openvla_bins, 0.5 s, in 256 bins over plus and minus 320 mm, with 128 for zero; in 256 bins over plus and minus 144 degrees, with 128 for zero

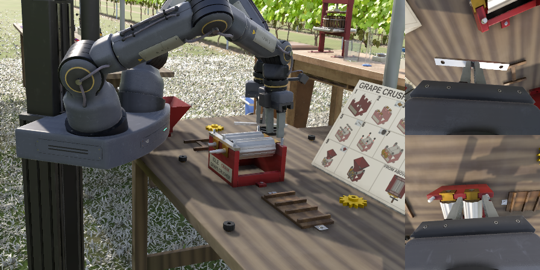R 207 -12 1481, 3 96 29, 43 25 -87, 43. L 187 -50 1655, -4 96 27, -100 -5 4, 7. Base. Camera 519, 4 -96 -27

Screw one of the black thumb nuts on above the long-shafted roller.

116 120 95 128 106 123 100 129 113 110 128 147 132 0 128 128 128
